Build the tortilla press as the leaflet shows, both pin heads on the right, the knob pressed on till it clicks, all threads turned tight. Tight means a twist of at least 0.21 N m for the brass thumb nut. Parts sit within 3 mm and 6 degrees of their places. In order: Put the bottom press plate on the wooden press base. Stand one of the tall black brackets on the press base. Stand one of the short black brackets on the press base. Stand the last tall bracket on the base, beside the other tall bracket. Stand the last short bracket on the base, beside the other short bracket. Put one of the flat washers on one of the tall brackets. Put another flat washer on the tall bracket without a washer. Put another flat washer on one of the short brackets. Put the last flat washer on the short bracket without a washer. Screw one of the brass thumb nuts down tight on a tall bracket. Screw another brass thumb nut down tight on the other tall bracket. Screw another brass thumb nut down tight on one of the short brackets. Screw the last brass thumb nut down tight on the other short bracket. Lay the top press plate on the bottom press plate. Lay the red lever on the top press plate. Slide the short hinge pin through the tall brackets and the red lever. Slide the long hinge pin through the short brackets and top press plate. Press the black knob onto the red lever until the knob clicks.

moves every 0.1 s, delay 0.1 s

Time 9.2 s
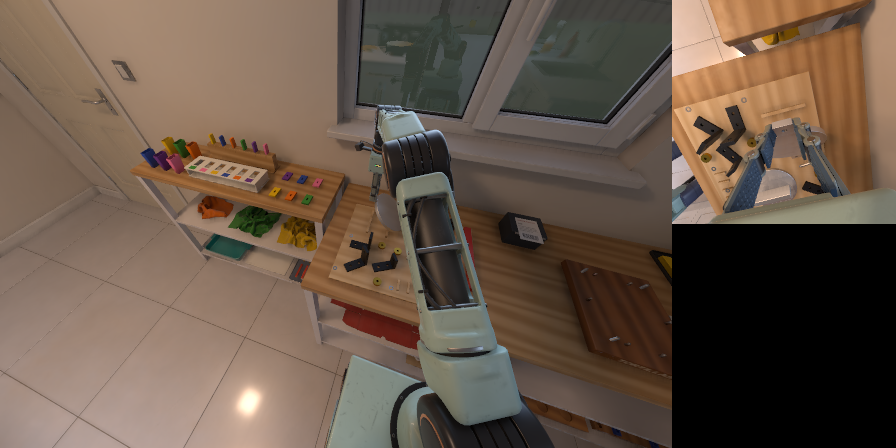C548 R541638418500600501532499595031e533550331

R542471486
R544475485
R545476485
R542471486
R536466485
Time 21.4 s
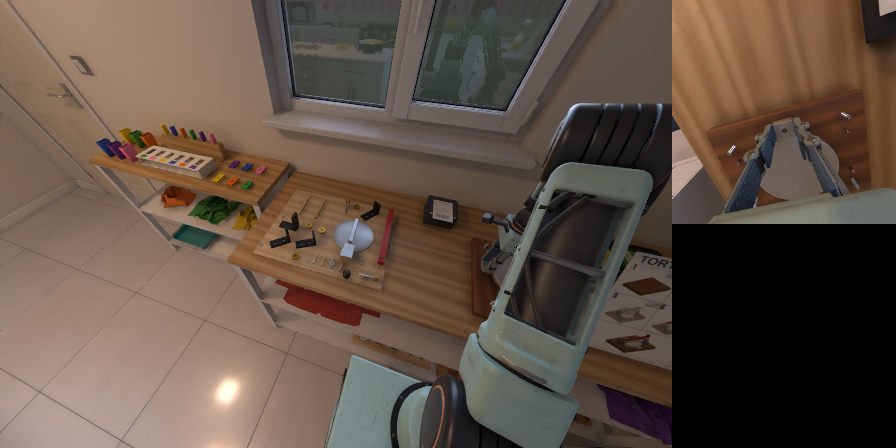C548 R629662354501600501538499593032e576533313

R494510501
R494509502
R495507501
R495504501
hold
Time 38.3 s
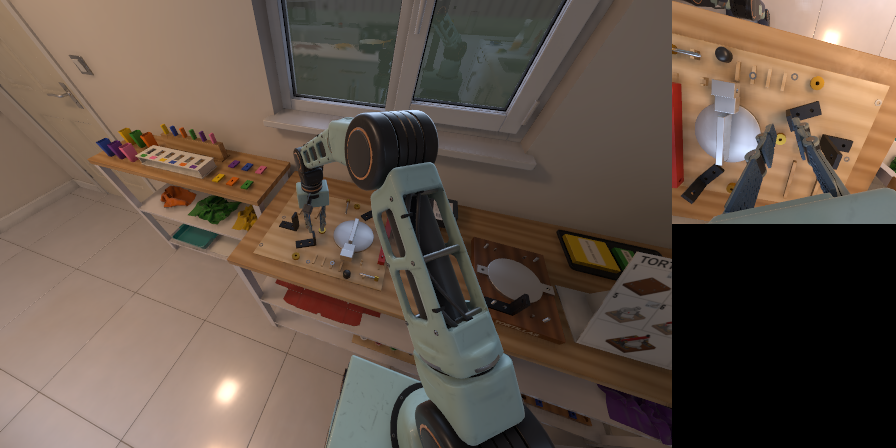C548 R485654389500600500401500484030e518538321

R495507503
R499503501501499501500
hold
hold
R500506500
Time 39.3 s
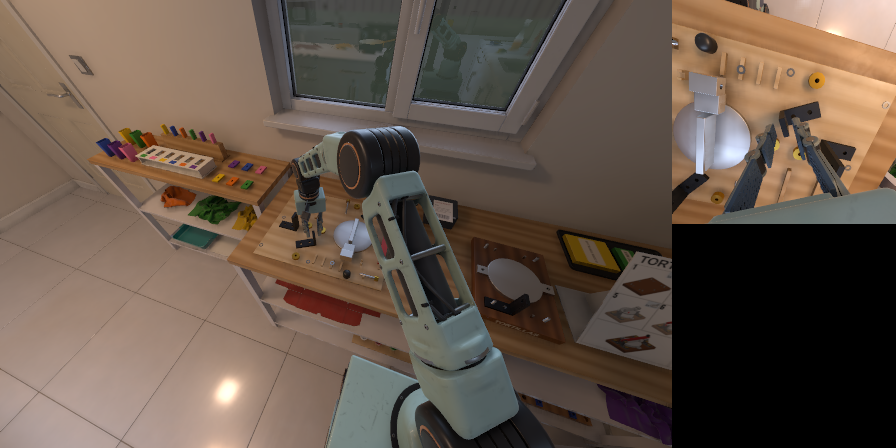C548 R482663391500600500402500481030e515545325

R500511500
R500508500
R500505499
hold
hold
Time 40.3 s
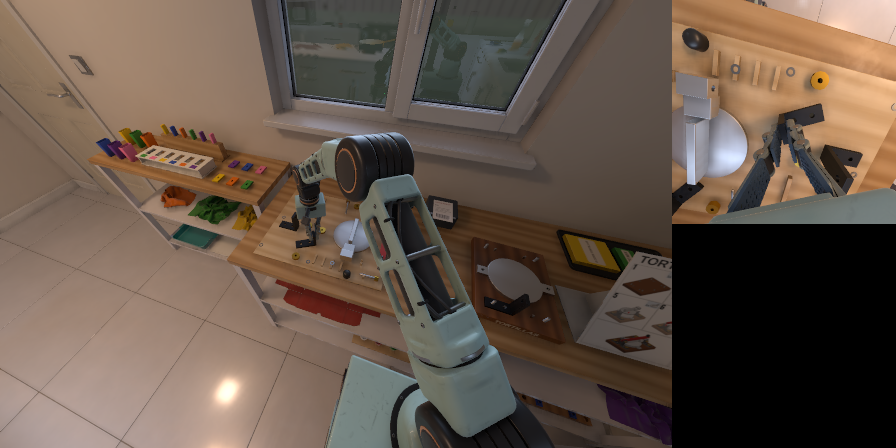C548 R481668391500600500402500482011e514548326

hold
hold
hold
hold
hold
R501492500
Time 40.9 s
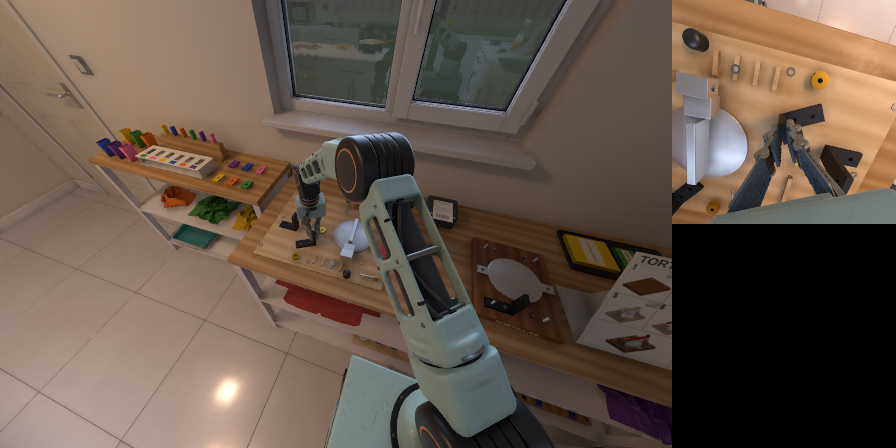C548 R481668391500600500402500482009e514548326

R504482500
R516473499500502500500
R529471498500504500500
R542475497500504501500
R550480496499505500500
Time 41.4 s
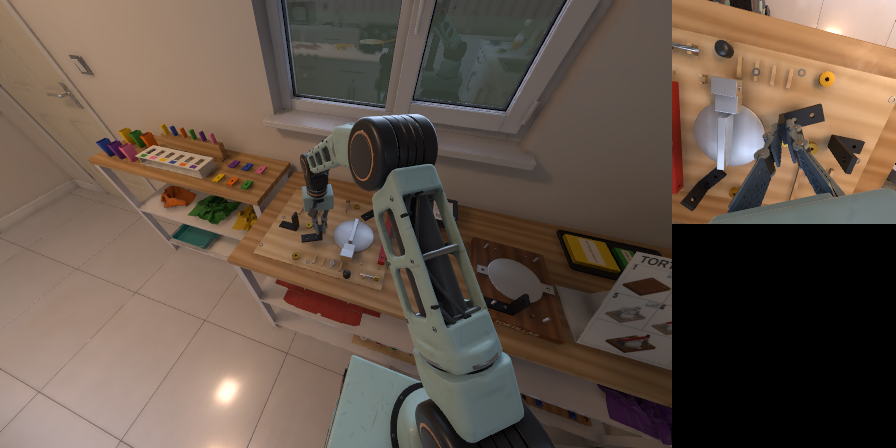C548 R488658390500600500401500485009e519540323

R554486495499505500500
R554489495500505500500
R554492495500505500500
R555494496500505499500
R555495495499505499500
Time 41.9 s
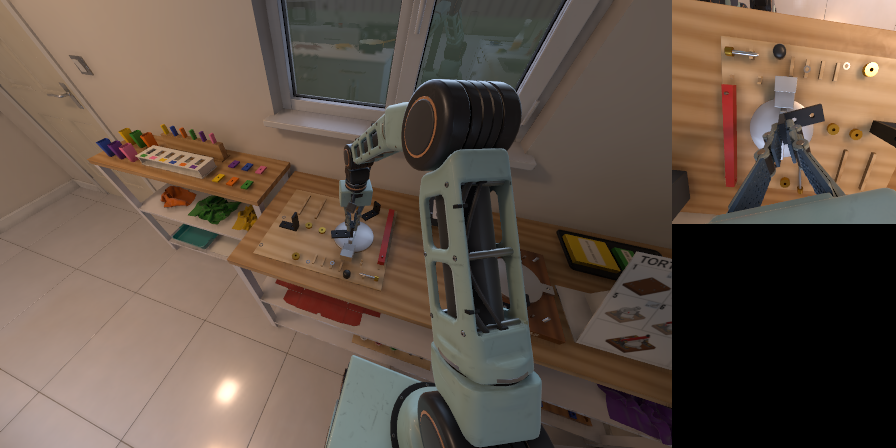C548 R520651387500600500400500496009e534529318

R555496495499505500500
R556496496500505500500
R554497495500505500500
R554497495500505499500
R556497495500505499500
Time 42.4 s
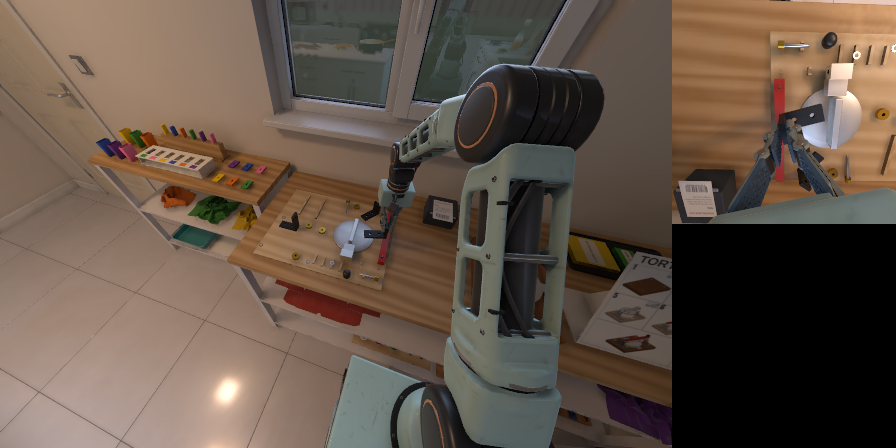C548 R547649384500600500400500504009e548526314

R556497495500505500500
R555497496500505500500
R554497496500505500500
R554497495500505500500
R556497495500505499500
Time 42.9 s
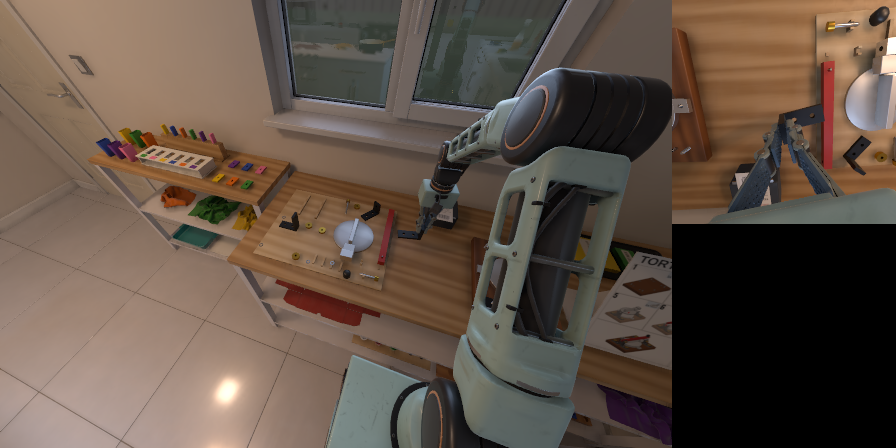C548 R581648381500600500401500515009e561526312

R555497495501504499500
R556497495501505500500
R555497495500505500500
R555498495500505499500
R554498496500505499500
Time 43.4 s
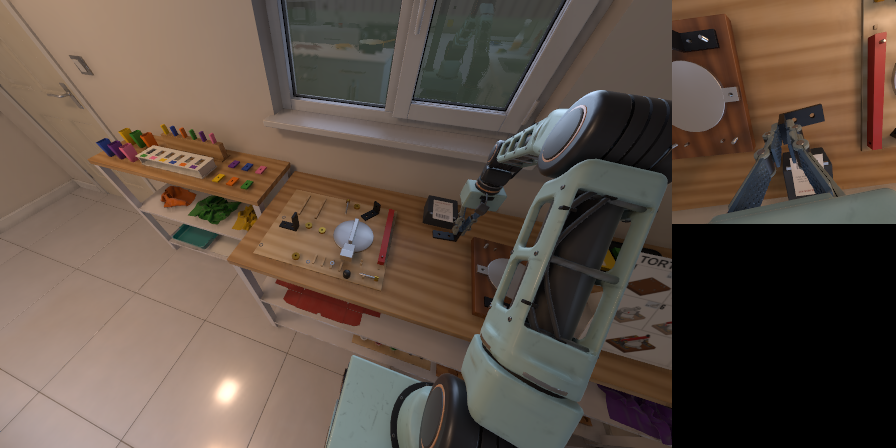C548 R611647378500600500403500523009e574531311

R555498495500505500500
R555499495501505500500
R554501495501505499500
R552502495500505499500
R546504496500504500500
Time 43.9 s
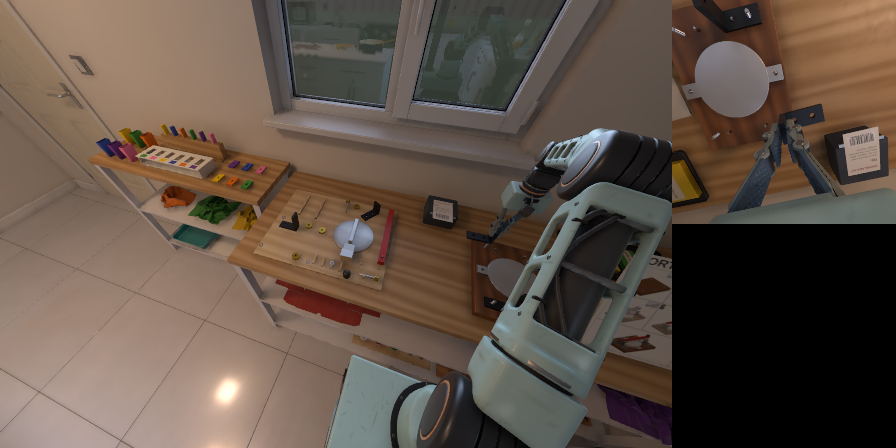C548 R641647375500600500405500533009e589542312

R539506497501503500500
R525509498501503499500
R513511499
R505511500
R502508500
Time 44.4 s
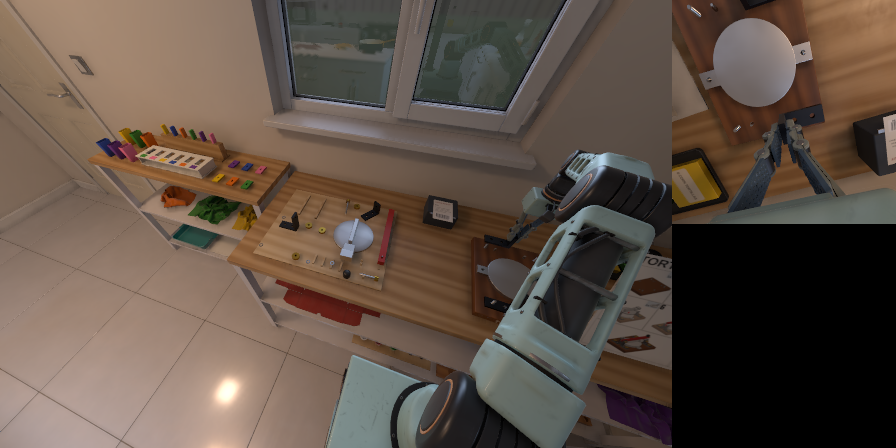C548 R656651374500600500407500537009e598555312

R500504500
hold
hold
hold
R499504500500500501500
R499509499
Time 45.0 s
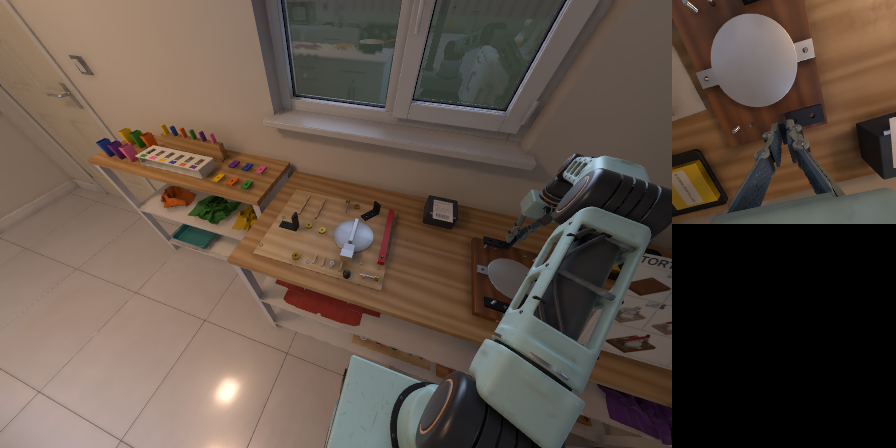C548 R657654374501600500407500537009e598556313

R500511499
R500510500
R500509500
R499509500
R499508500
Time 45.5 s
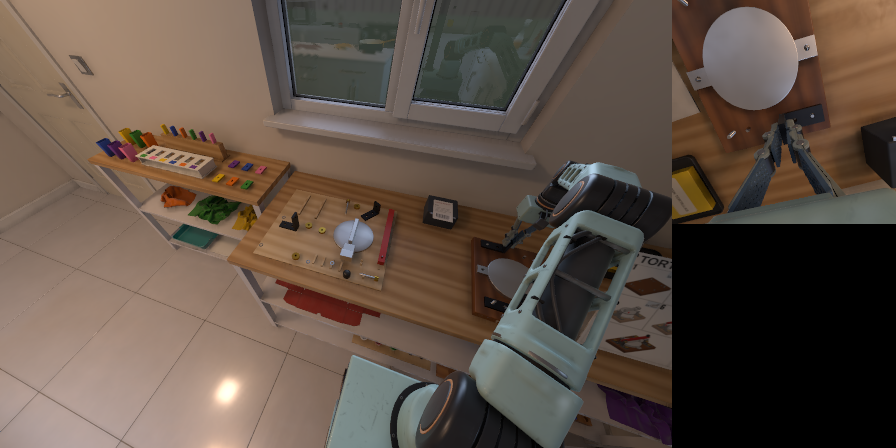C548 R656659374500600500407500537009e599559313

R500507500
hold
hold
hold
R500500500500500500510
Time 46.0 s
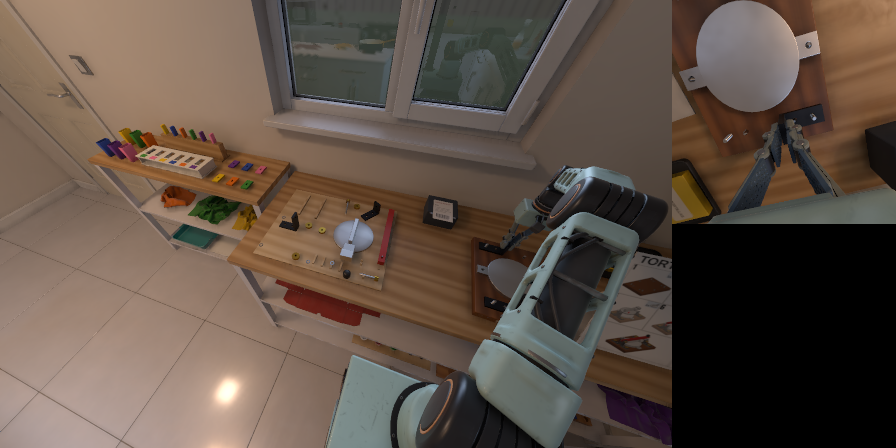C548 R656662374500600500407500537009e600561314

R500500500500500500507
hold
hold
R500499500
R500492500
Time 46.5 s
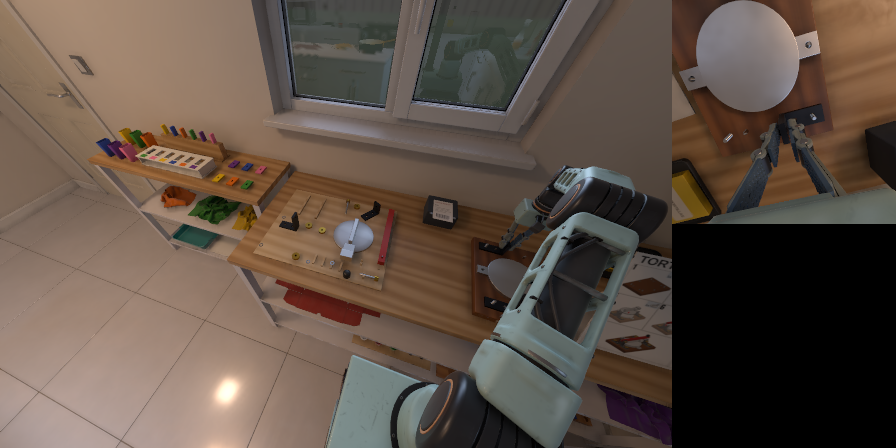C548 R656662374500600500407500537016e600561314

R498484500
R490476501
R480471502499500500513
R465474505
R454481507
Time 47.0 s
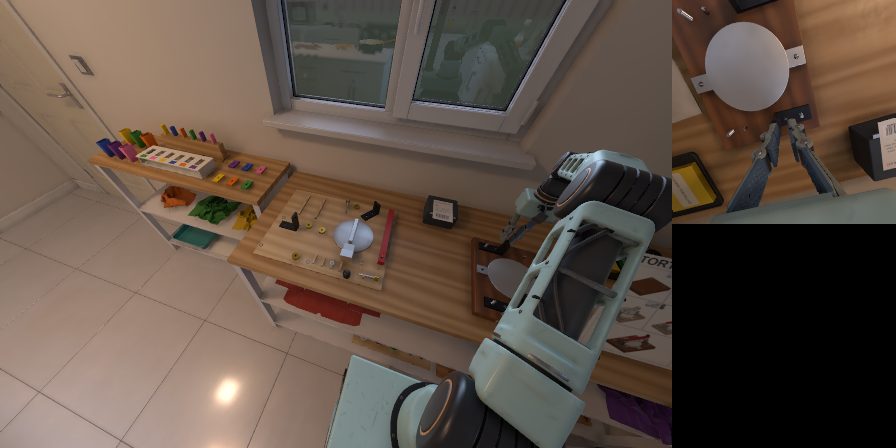C548 R650651374500600500407500537019e596553313

R449487507500499501500
R447491507
R447494507
R447496508
R447497508
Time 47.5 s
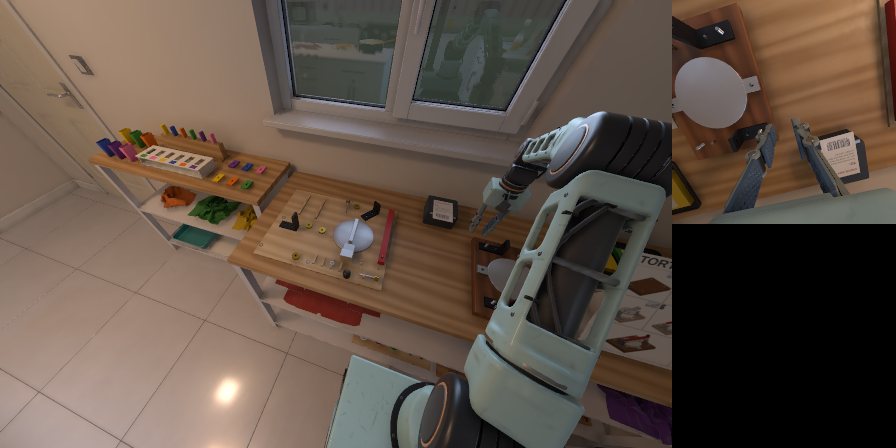C548 R622646379500600500407500536029e581537312

R447498507500499500500
R447499507
R447499507
R448499507
R448499508499499501500
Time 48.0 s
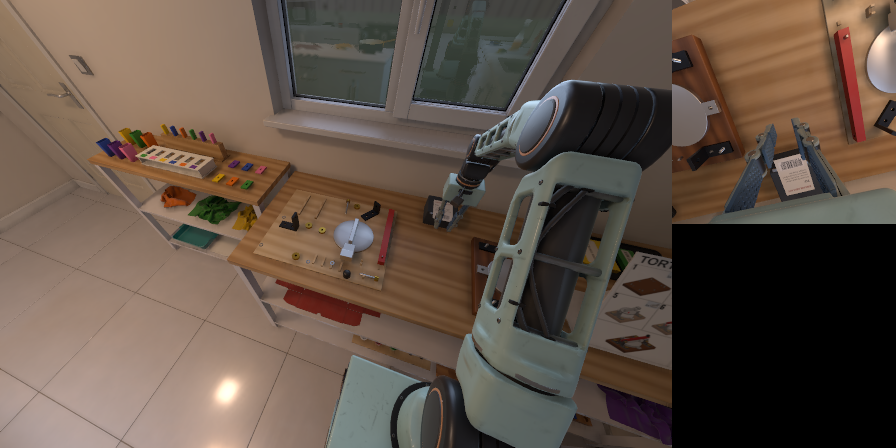C548 R593645383500600500407500536029e567529313

R447499508
R446499507
R447499507
R447499508
R447500508500499500500
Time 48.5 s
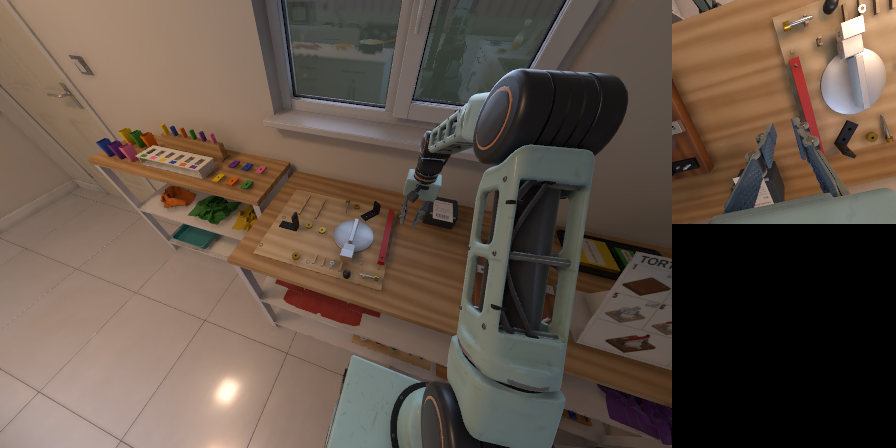C548 R564644388500600499406500535029e553527315

R448500507
R448499507
R448499507
R447500507500499501500
R447501508
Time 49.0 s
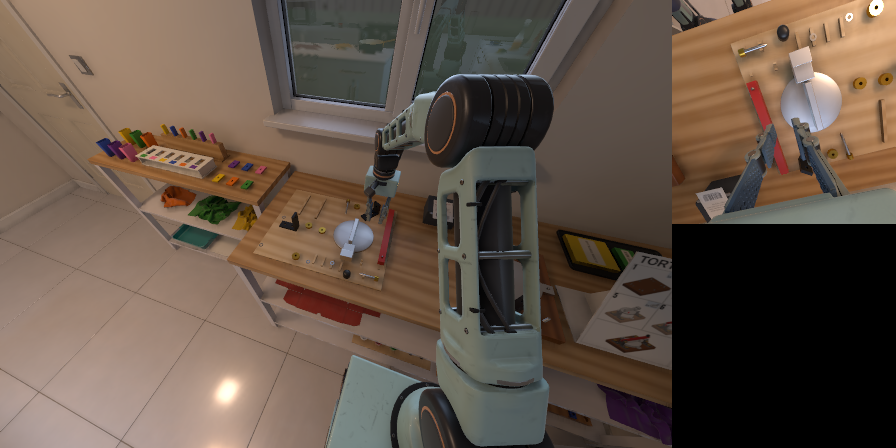C548 R535644392500600499406501534029e540528317

R447502507
R448502507
R450503507
R454505507501499500500
R462507505
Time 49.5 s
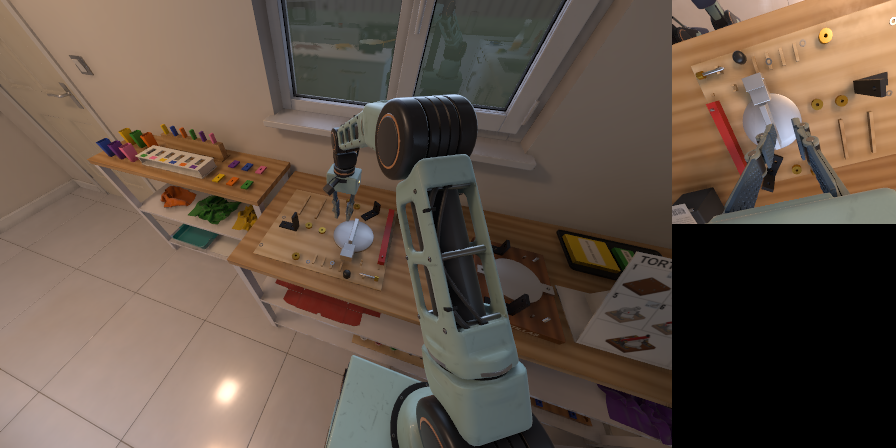C548 R506645396500600499406500533029e527534320

R470508504
R482508503500500501500
R491508501
hold
R499501500
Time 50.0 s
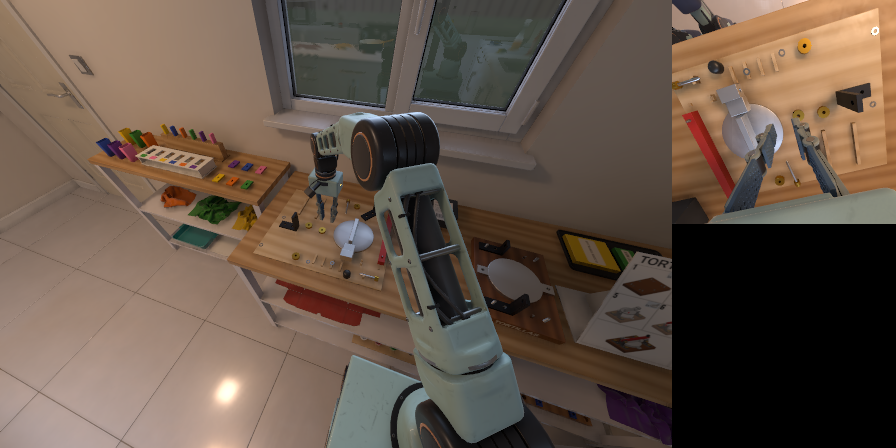C548 R495649398500600499405500533029e519540323

hold
hold
hold
B500504500
B500510500
B500516500
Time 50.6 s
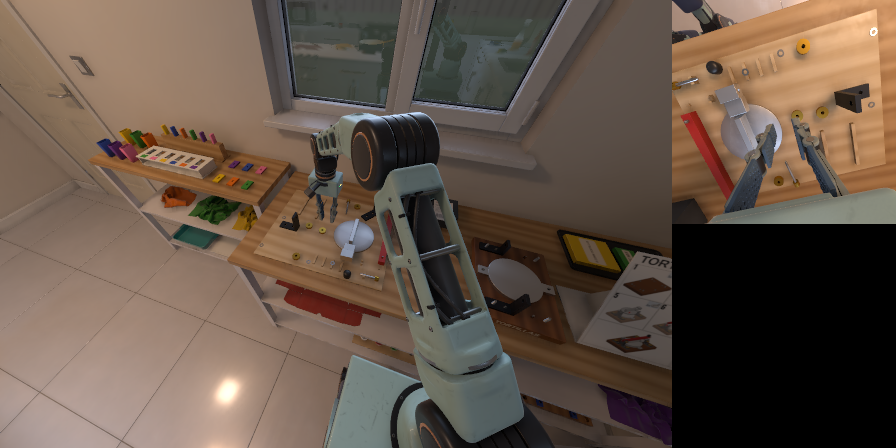C548 R494649398500600500405500533029e520540323

B500522500
B500527500
B500531500
B500533500
B500534500
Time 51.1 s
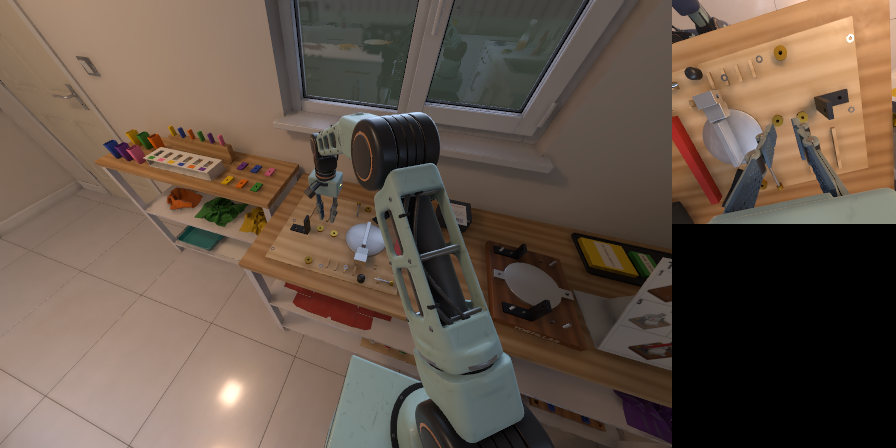C548 R495649398500600500405500533029e521540322

B500533500
B500531500
B500528500
B500523500
B500518500
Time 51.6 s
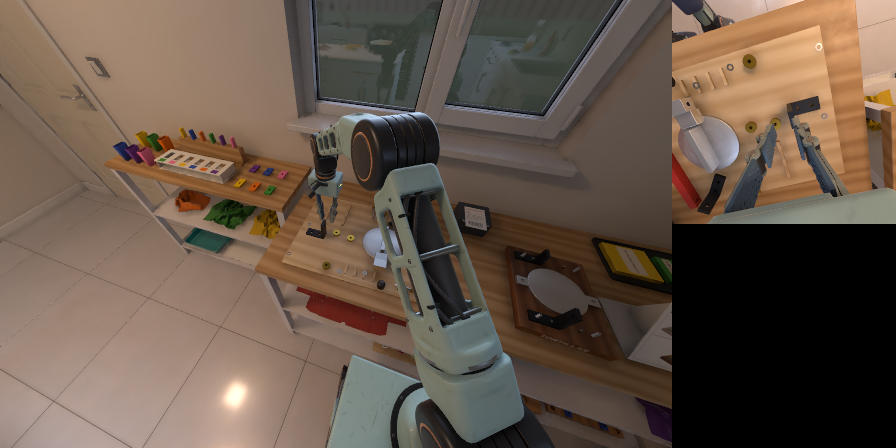C548 R495649398500600499405500533029e521540323

B500511500
hold
hold
hold
hold
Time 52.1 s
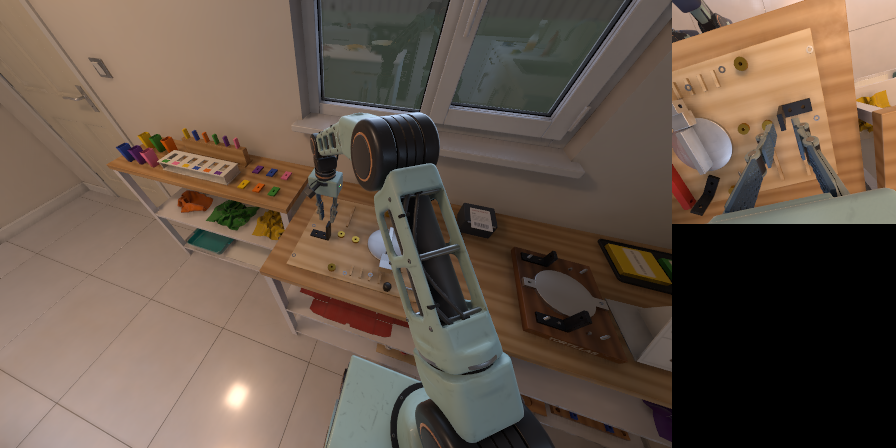C548 R495649398500600500405500533029e519540323

hold
R501507499
R502513498
R502516498
R501515499
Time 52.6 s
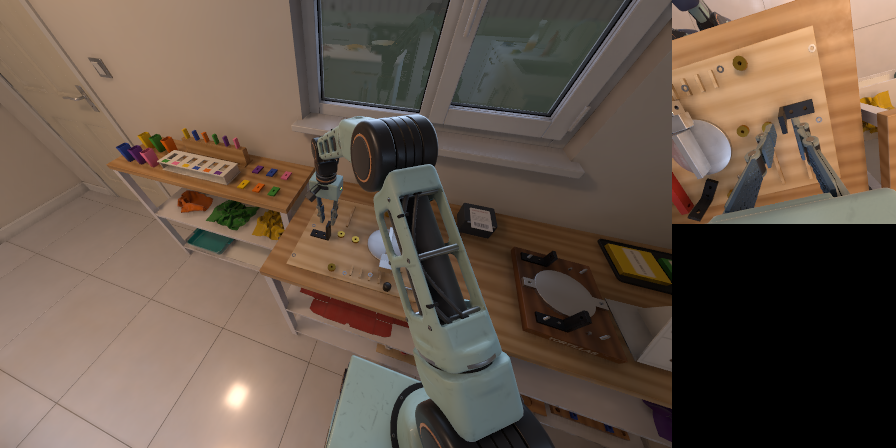C548 R495653397500600499405500533029e520541324

R500515499
R500514499
R500511500
R500508500
R500505500
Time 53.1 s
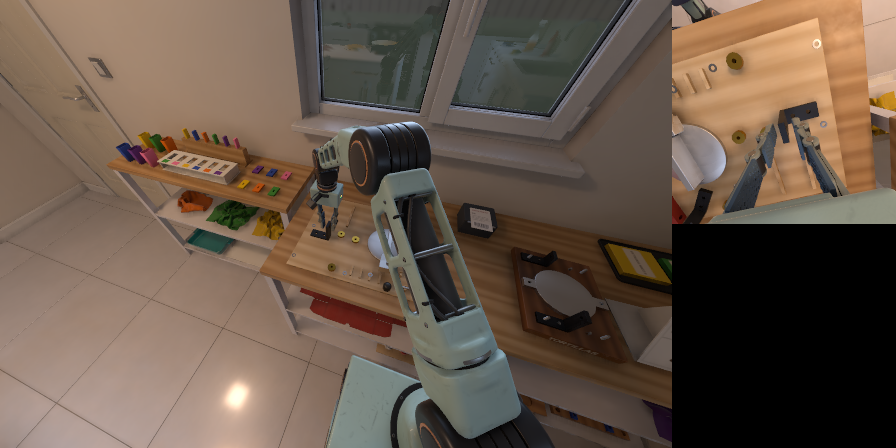C548 R495660397500600499405500533029e519544326

hold
hold
R500500500500500500470
hold
hold
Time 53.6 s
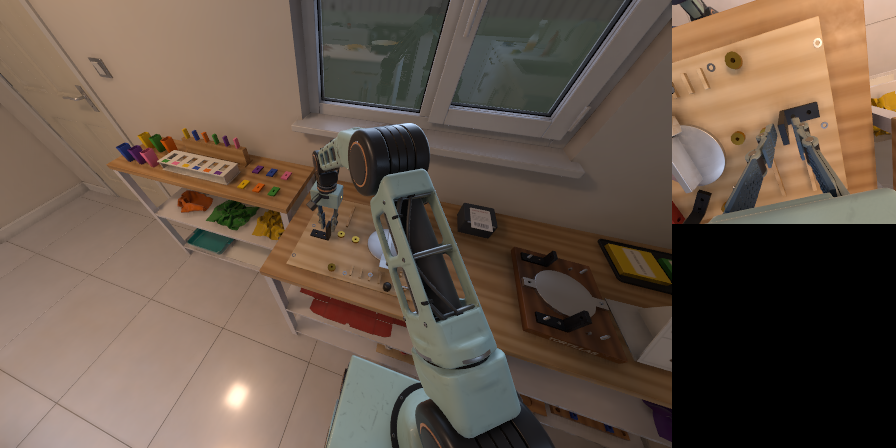C548 R495661397500600500405500533025e519545326

hold
hold
hold
hold
hold
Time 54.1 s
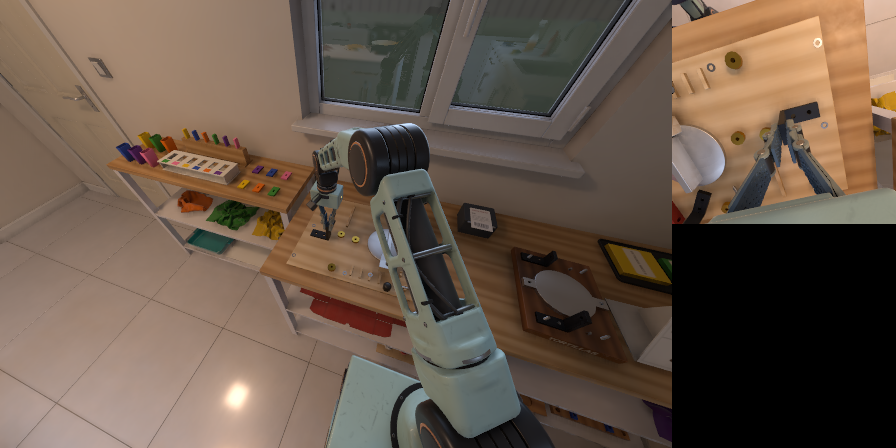C548 R495661397500600499405500533009e519545326

R500491500500502500500
R501481500500504500500
R505469498501510500500
R513464494501516500500
R529472486500520500500
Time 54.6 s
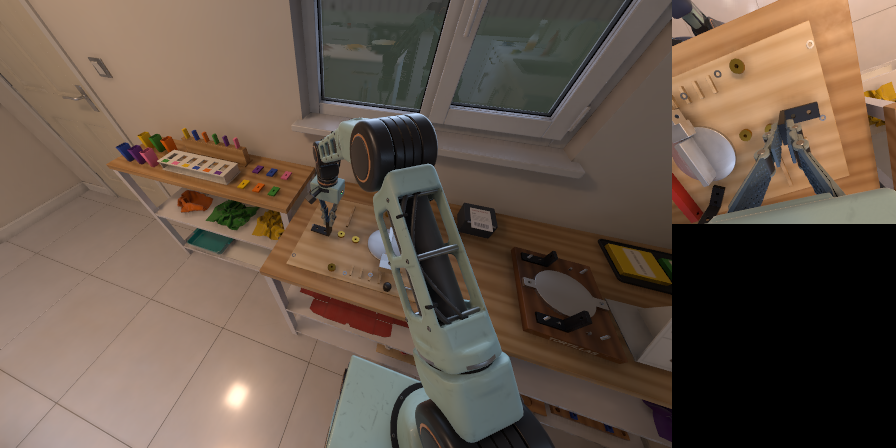C548 R497652396500600500410500543009e519541323

R543485478499522500500
R551493476499523500500
R550493475499523500500
R549494475499523500500
R550494475500523500500
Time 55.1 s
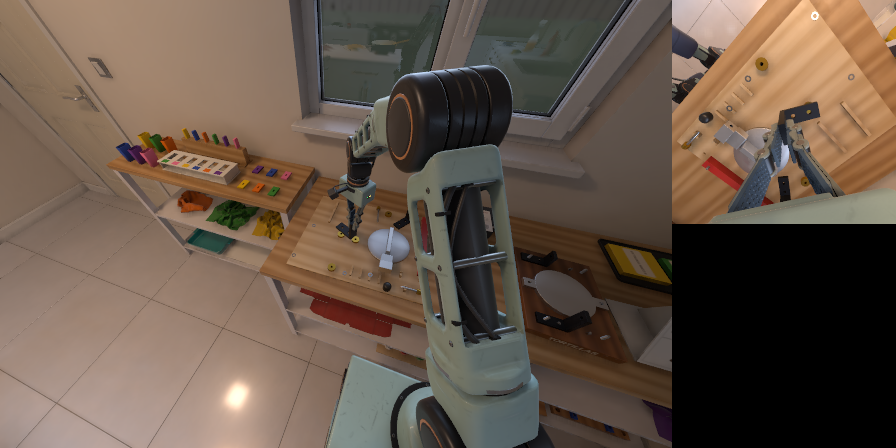C548 R521645384499600500435500576009e528526313

R550493476500523500500
R549493476499523500500
R549494476499523499500
R550494476499522499500
R550494475500522500500
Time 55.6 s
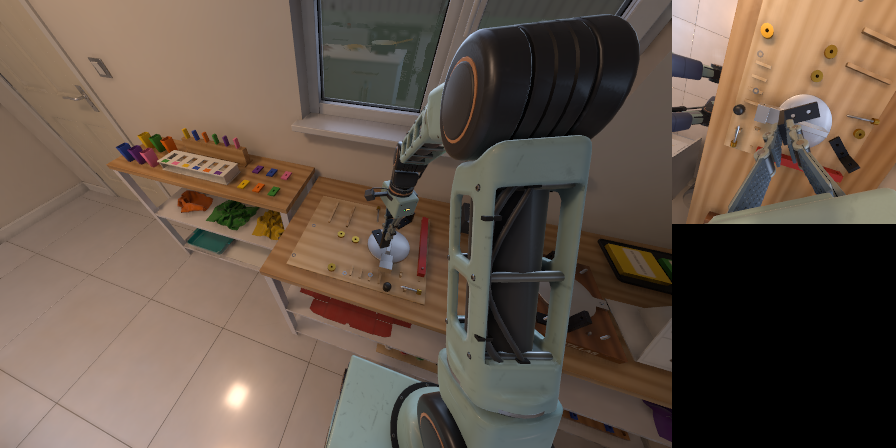C548 R548642370500600500475500597009e536517304

R549494476500523500500
R549493476499523500500
R549494476499522499500
R550494476500522499500
R549494476500523500500
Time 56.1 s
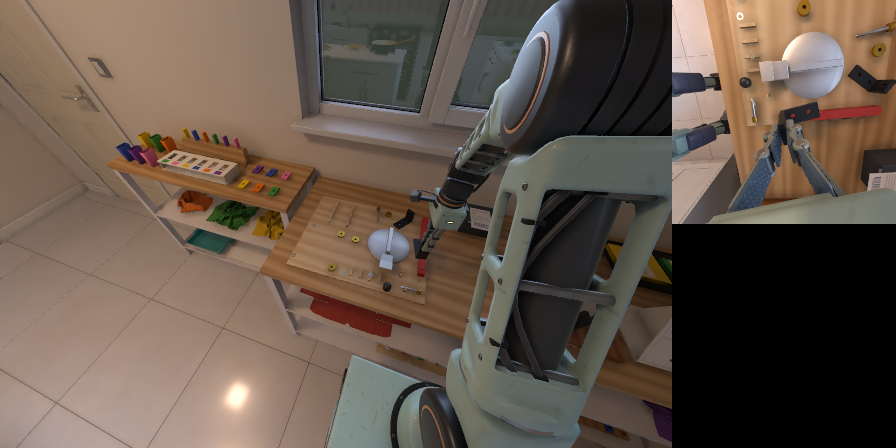C548 R573640358499600500514500599009e544512297

R549493476500523500500
R550493475500523499500
R549494475500522499500
R549494476500522500500
R550494476500523500500
